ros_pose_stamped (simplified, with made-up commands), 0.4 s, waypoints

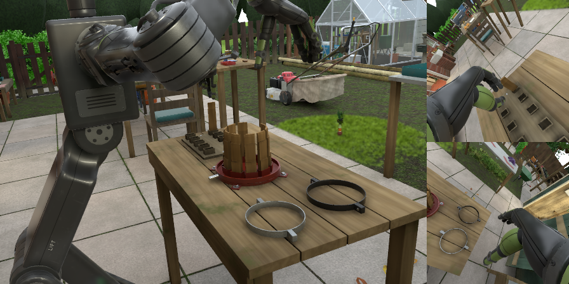R 378 -331 1186, 0 0 -100, 100 0 0, 96, tips 15 -12 123, 21 106 124, 4 106 125, -13 107 122, -28 104 102. L 515 430 967, 1 3 -100, -22 -97 -3, 18, tips 15 -30 124, 23 -63 125, 6 -63 125, -10 -40 66, -21 -39 59. Base. Camera -54 -1004 1286, 34 88 -32, 92 -38 -8
right_pose: {position: {x: 0.3776, y: -0.3310, z: 1.1863}, orientation: {x: -0.707, y: -0.707, z: 0.001, w: 0.000}}
right_gripper: {position: 0.0960}
right_thumb: {thumb_x: 0.0150, thumb_y: -0.0120, thumb_z: 0.1231}
right_index: {index_x: 0.0211, index_y: 0.1056, index_z: 0.1242}
right_middle: {middle_x: 0.0040, middle_y: 0.1063, middle_z: 0.1253}
right_ring: {ring_x: -0.0125, ring_y: 0.1067, ring_z: 0.1216}
right_little: {little_x: -0.0281, little_y: 0.1044, little_z: 0.1022}
left_pose: {position: {x: 0.5147, y: 0.4301, z: 0.9666}, orientation: {x: -0.994, y: 0.111, z: -0.003, w: 0.014}}
left_gripper: {position: 0.0177}
left_thumb: {thumb_x: 0.0149, thumb_y: -0.0303, thumb_z: 0.1245}
left_index: {index_x: 0.0233, index_y: -0.0628, index_z: 0.1252}
left_middle: {middle_x: 0.0059, middle_y: -0.0632, middle_z: 0.1254}
left_ring: {ring_x: -0.0097, ring_y: -0.0404, ring_z: 0.0660}
left_little: {little_x: -0.0212, little_y: -0.0393, little_z: 0.0595}
base: {forward: 0.0000, left: 0.0000, turn_left: 0.000}

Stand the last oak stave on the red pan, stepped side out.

right_pose: {position: {x: 0.3777, y: -0.3310, z: 1.1863}, orientation: {x: -0.707, y: -0.707, z: 0.001, w: 0.001}}
left_pose: {position: {x: 0.5335, y: 0.4894, z: 0.9371}, orientation: {x: -1.000, y: 0.005, z: -0.001, w: 0.020}}
left_gripper: {position: 0.0181}
left_thumb: {thumb_x: 0.0146, thumb_y: -0.0297, thumb_z: 0.1243}
left_index: {index_x: 0.0234, index_y: -0.0632, index_z: 0.1253}
left_middle: {middle_x: 0.0059, middle_y: -0.0636, middle_z: 0.1249}
left_ring: {ring_x: -0.0098, ring_y: -0.0406, ring_z: 0.0655}
left_little: {little_x: -0.0209, little_y: -0.0393, little_z: 0.0595}
